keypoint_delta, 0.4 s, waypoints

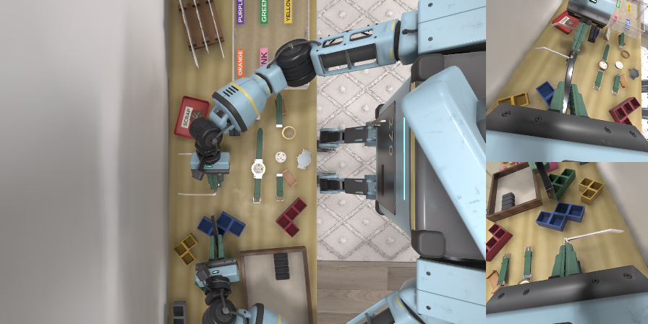R -128 882 -67, 1 70 -71, -100 1 0, 1. L -112 822 -226, -12 70 70, 98 0 18, 12. Base. Camera 1810, -4 100 1, 100 4 0

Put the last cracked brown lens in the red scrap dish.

R494456523486503504495502505 L500500500489499498512499502
